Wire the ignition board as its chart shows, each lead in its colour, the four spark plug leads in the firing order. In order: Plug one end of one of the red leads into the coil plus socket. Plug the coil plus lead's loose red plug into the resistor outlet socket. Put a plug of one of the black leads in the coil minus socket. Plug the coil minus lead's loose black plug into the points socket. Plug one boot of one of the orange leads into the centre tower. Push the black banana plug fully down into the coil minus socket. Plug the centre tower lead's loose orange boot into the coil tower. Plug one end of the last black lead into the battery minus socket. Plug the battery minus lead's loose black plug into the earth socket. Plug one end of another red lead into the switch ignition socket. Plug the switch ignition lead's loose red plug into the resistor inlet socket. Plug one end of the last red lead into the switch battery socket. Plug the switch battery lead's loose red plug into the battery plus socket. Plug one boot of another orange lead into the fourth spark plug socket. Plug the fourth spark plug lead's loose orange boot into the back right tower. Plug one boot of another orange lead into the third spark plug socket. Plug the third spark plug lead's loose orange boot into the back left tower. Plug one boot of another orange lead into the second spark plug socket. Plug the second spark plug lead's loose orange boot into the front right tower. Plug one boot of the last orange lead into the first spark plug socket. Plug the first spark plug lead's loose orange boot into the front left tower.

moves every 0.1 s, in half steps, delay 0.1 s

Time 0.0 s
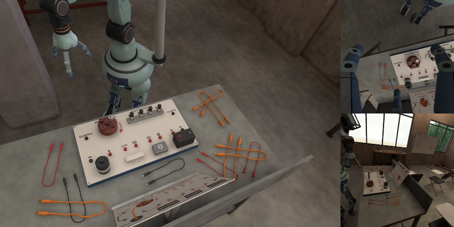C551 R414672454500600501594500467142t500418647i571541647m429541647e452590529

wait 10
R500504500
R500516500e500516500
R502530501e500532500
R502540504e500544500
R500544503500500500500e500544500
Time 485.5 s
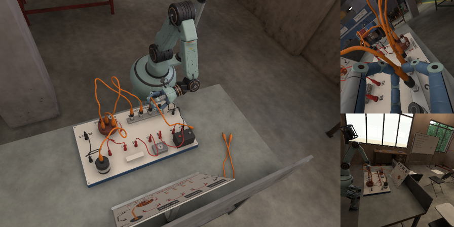C551 R500727445415523453495585552010t500487630i514510633m491500629e531636510

Rm505504498
Rt500507496i484488486m511501494
R502502501t500514490i476483475m519496484
R502504501t500517487i472482469m522494479
R500506500t500516489m521494481
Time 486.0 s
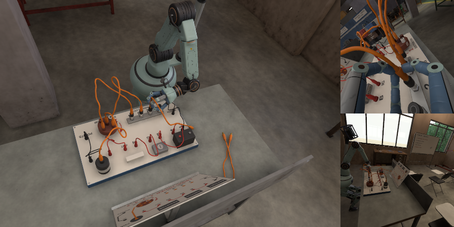C551 R500727445415523453495585552008t500489628i514510633m492499628e531636510

R500508500
R500508500t500514491
R500510500
R500512500
R502512501
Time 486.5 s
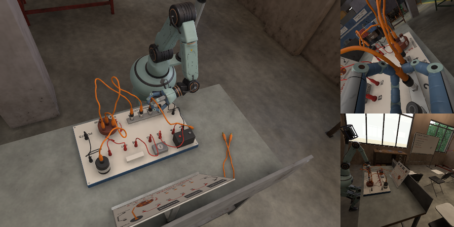C551 R500728445415523453494585552008t500489628i514510632m492499627e532637509

R502514501
R500514500
R500514500
R502514501
Rt500516489i472484471m520495481
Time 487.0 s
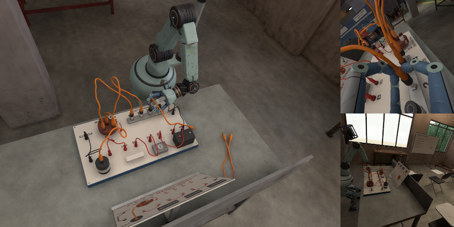C551 R500730445415523453494585552008t500488628i514508632m493498627e533638508

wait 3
R500508500t500513492i477487480m515495486
R500506500t500505498i491495495m506498496
R502504501t500499500i501500500m499500500
R500500500t500497500i502501500m498502500
R500498500t500500499i499500499m500501500
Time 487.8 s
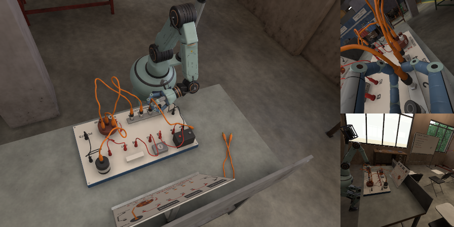C551 R500730445415524453495585553011t500486629i516508634m492497628e533638508

Rt500499499i500500499m499502500
R502496501t500495500i504502499m493506501
R506494505t500491503m488510503
R514494508i504503499m489512503
R523492512t500497503i501501500m494508503
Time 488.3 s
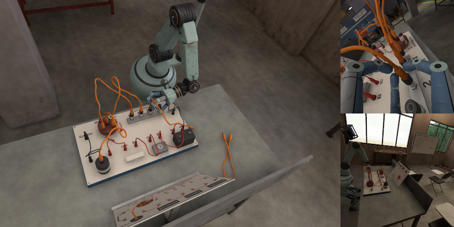C551 R500729445415524453495585553022t500480629i519510633m485503629e532637509

R535486516t500499502i501501500m498505502
R547478520
R559472522503500500500
R571472516513496500500
R581474508521492498500m499501501
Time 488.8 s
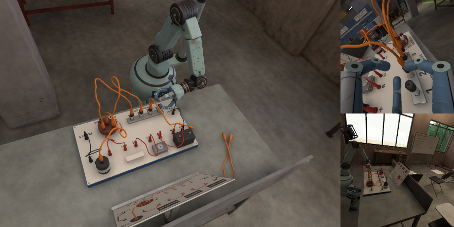C551 R511724450415524453495585553032t500476632i521512632m480511632e533636513

R590480500532486497500
R594490491542480497500
R597502480550474497500
R594512475554470498500
R587524470557468500500
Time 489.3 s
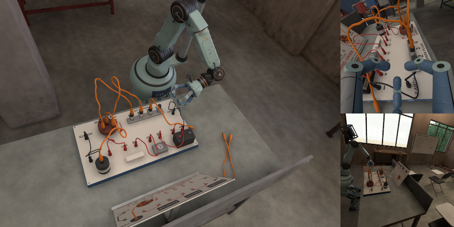C551 R536721449423542452486563577033t500476632i521512632m479512633e535635517

R578534466556466502500
R569546462555466504500
R558556459554468505500
R547556460548470503500
R537548468539474502500
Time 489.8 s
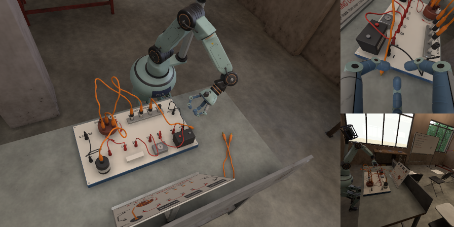C551 R558732440435564460459515590033t500476632i521512632m479512633e544641509

R524534478526482502500
R515522486517488500500
R508512493
hold
hold
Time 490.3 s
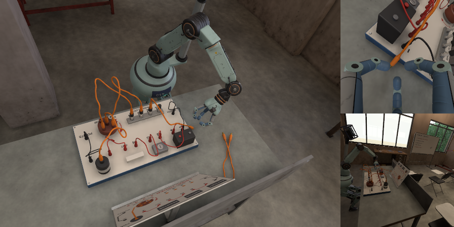C551 R564740435439572466446494584033t500476633i521512632m479512633e549646503

R500500500500498500500
hold
R500500500500500500500
R497502500
R487516498494502501500
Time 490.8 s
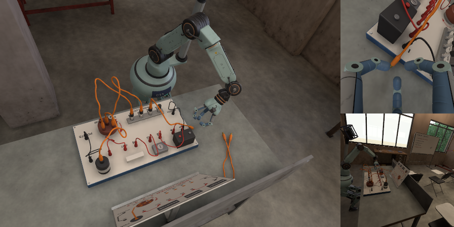C551 R564740435440572466445494584033t500476632i521512632m479512633e549646503

R476532492487502500500
R466546489482500501500
R462552487482500501500
R473538490487500500500
R485522494
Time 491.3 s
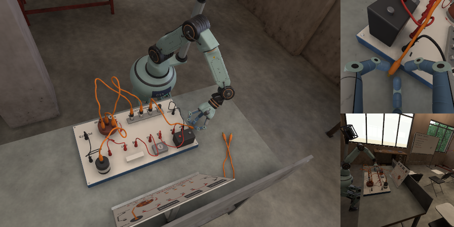C551 R557750432439567458446503584033t500476633i521512632m479512633e550648501

R492510497497500500500
hold
hold
R498504499m498500501
R500506500t500502499i497498498m501498499
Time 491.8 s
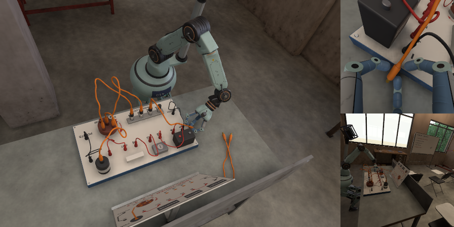C551 R555752432439566457446506584031t500476633i521512632m481512632e550649500

Rt500505498i494496497m504496498
R498504499t500507497i490495495m507495496
Rt500507497i491495496m506495497
Ri495497498
Rt500503499i499499500m502498500
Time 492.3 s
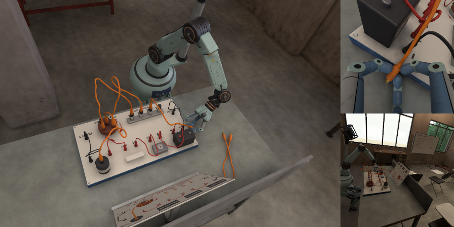C551 R555753431439566456446506584016t500481630i513508629m488508629e550649499

Rt500504499i499498500
Ri498498499m502497500
Rt500505499i497497499
hold
hold
Rt500505498i496496498m503496498
Rt500506497i495495496m504495496
Rt500507497i494495496m505494496
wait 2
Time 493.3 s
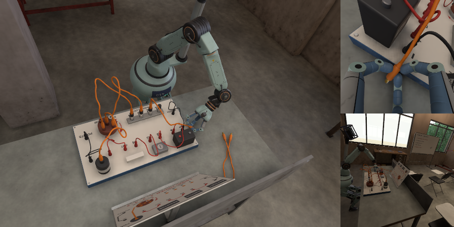C551 R555753431439566456446506584015t500482631i513508630m489508630e550649499

hold
R500500500
R500496500
R498490499t500506497i496495496m502495497
R500484500t500505498i498496498m501496498
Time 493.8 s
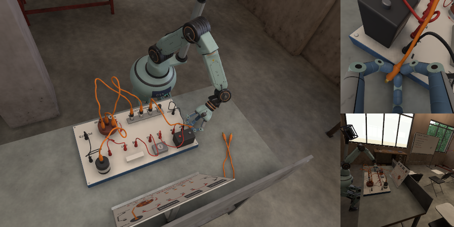C551 R555752431439566456446506584014t500483632i512508631m490508630e550649500

R500480500
R500476500
R500476500
R500478500
R500482500
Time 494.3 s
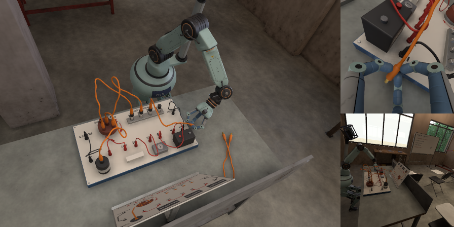C551 R555746432439566456446506584015t500482632i513508631m489508630e548646502

R500488500
hold
hold
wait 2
R498486499496504495500
R497468498493510490500t500508496i495493495m504494496
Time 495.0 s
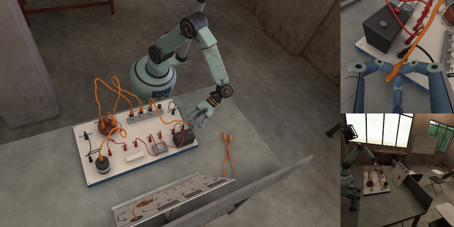C551 R555744432439566456446506584015t500482632i513508631m489508630e547645503

R494446495490518483500t500509495i492491493m506492494
R492426491485524476500t500511494i491490492m508491493
R484408485480534470500
R476400482478542466500
R471402478479548464500
